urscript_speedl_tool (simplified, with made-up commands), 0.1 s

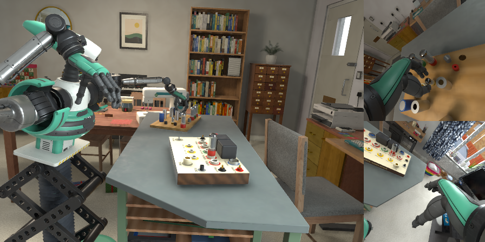R -232 143 754, 1 100 0, 99 -1 -15, 96, tips 15 -12 123, 21 106 124, 4 106 125, -13 107 122, -28 104 102. L 9 365 1749, 0 100 -1, -98 -1 -19, 26, tips 15 -26 125, 24 -68 126, 6 -67 125, -10 -40 66, -21 -39 60. Base. Camera 433, 1 24 97, 100 -5 0

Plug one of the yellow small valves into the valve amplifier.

right: speedl(in_tool([0.000, 0.000, 0.000, 0.00, 0.00, 0.00]), a=5)
right: rq_move(0)
right: set_thumb([0.000, 0.000, 0.000])
right: set_index([0.000, 0.000, 0.000])
right: set_middle([0.000, 0.000, 0.000])
right: set_ring([0.000, 0.000, 0.000])
right: set_little([0.000, 0.000, 0.000])
left: speedl(in_tool([0.004, 0.001, 0.034, 0.00, 0.00, 0.00]), a=5)
left: rq_move(216)
left: set_thumb([0.000, -0.010, 0.000])
left: set_index([0.000, 0.015, 0.000])
left: set_middle([0.000, 0.013, 0.000])
left: set_ring([0.000, 0.000, 0.000])
left: set_little([0.000, 0.000, 0.000])
set_base([0.000, 0.000, 0.00])
